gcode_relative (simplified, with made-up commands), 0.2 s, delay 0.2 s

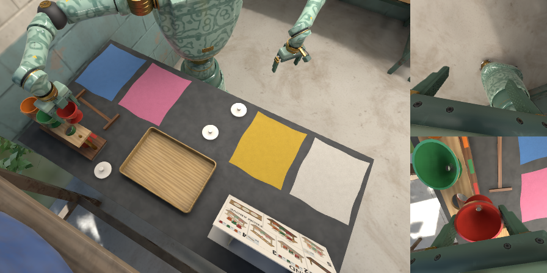R 328 -640 242, 1 1 -100, -64 77 0, 76. L 343 332 85, 0 0 -100, 0 -100 0, 110. Base. Camera 935 -290 1035, -37 12 -92, 35 93 -2

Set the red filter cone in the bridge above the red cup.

T1 G91 G1 X2.9 Y-4.9 Z-0.1 A0.0 B0.0 C0.0 S72.9
